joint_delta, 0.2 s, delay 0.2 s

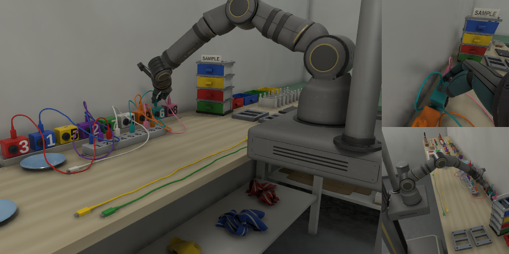R joints -2 57 14 73 97 -53 -12, 678 -11 90, 65 0 -76, 0 -100 0, 1, tips 13 29 104, 14 48 105, 6 38 53. Torso joints 534. Base. Camera -209 860 326, 61 -74 -26, -77 -64 0

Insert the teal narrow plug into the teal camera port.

R499511500488501500497499t502525488i505473486m500500499 B500500500
